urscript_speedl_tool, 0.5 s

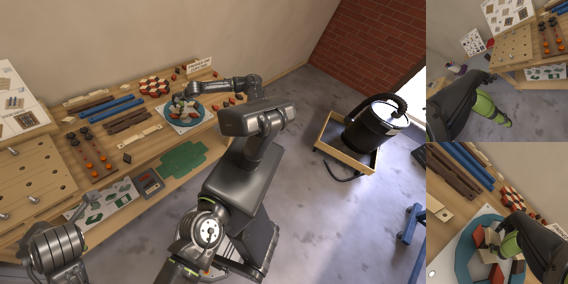R -97 813 857, 0 100 0, -75 0 67, 17, tips 15 25 124, 15 69 125, 7 45 63, -10 42 56, -22 42 51. L -313 605 103, -1 100 0, 96 1 -28, 96, tips 15 12 123, 21 -106 124, 4 -106 125, -13 -107 122, -28 -104 102. Base. Camera 889, 11 79 61, 99 -14 0

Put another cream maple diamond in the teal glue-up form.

speedl(in_tool([-0.097, 0.033, 0.003, 0.01, 0.00, -0.64]), a=5) # right
rq_move(249) # right
set_thumb([0.000, 0.000, 0.000]) # right
set_index([0.000, 0.000, 0.000]) # right
set_middle([0.000, 0.000, 0.000]) # right
set_ring([0.000, 0.000, 0.000]) # right
set_little([0.000, 0.000, 0.000]) # right
speedl(in_tool([0.001, 0.000, 0.000, 0.00, 0.00, 0.00]), a=5) # left
rq_move(0) # left
set_thumb([0.000, 0.000, 0.000]) # left
set_index([0.000, 0.000, 0.000]) # left
set_middle([0.000, 0.000, 0.000]) # left
set_ring([0.000, 0.000, 0.000]) # left
set_little([0.000, 0.000, 0.000]) # left
set_base([0.000, 0.000, 0.000])
